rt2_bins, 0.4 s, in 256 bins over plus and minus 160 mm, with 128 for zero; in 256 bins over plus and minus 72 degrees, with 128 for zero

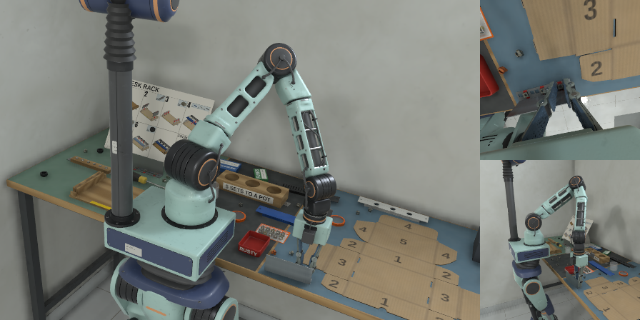R 199 -295 27, 0 0 -100, 5 -100 0, 17. Base. Camera -979 -529 962, 83 33 -45, 41 -91 9

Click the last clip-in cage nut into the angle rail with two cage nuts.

0 128 128 130 128 128 128 223 128 128 128
